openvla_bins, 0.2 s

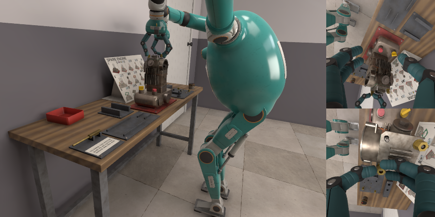R -12 -310 1146, -4 94 33, -98 -11 19, 8, tips 0 -15 129, 12 7 128, -12 15 131. L -34 -253 897, -4 82 57, -100 -4 -2, 63, tips 0 41 145, 12 -39 147, -12 -39 147. Base. Camera 1063, 4 -94 -33

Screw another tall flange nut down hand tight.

130 128 128 132 43 98 23 128 128 128 128 133 130 128 128 128 128 128 128 128 128 128 128 128 128 128 128 128 128 128 128 128 128 128 128
